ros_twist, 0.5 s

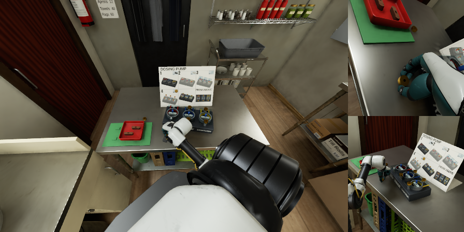R 374 -276 15, 0 0 -100, 100 5 0, 21, tips 15 29 125, 24 65 126, 6 64 125, -10 40 66, -21 39 59. Base. Head -40 50. Camera 49 -53 682, 49 -41 -77, -64 -77 0

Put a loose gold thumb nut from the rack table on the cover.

twist: {linear: {x: 0.001, y: -0.001, z: 0.014}, angular: {x: 0.00, y: 0.00, z: 0.00}}
gripper: {position: 0.003}
thumb: {thumb_x: 0.003, thumb_y: 0.024, thumb_z: -0.009}
index: {index_x: -0.003, index_y: -0.018, index_z: -0.005}
middle: {middle_x: 0.000, middle_y: -0.015, middle_z: -0.005}
ring: {ring_x: 0.000, ring_y: 0.000, ring_z: -0.009}
little: {little_x: 0.001, little_y: 0.001, little_z: -0.005}
cmd_vel: {linear: {x: 0.000, y: 0.000}, angular: {z: 0.000}}
head: {pan: 0.00, tilt: 0.00}
